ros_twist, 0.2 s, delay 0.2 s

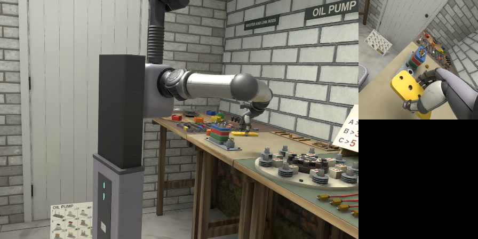R 392 -215 946, -9 5 -99, 45 89 0, 46, tips 13 9 105, 18 68 105, 3 68 105, -11 68 102. Base. Camera -648 -1105 1203, 60 79 -16, 80 -60 6

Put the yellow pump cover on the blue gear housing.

twist: {linear: {x: 0.022, y: 0.097, z: 0.045}, angular: {x: 0.01, y: -0.03, z: -0.73}}
gripper: {position: 0.031}
thumb: {thumb_x: 0.000, thumb_y: 0.000, thumb_z: 0.000}
index: {index_x: 0.000, index_y: 0.000, index_z: 0.000}
middle: {middle_x: 0.000, middle_y: 0.000, middle_z: 0.000}
ring: {ring_x: 0.000, ring_y: 0.000, ring_z: 0.000}
cmd_vel: {linear: {x: 0.000, y: 0.000}, angular: {z: 0.00}}
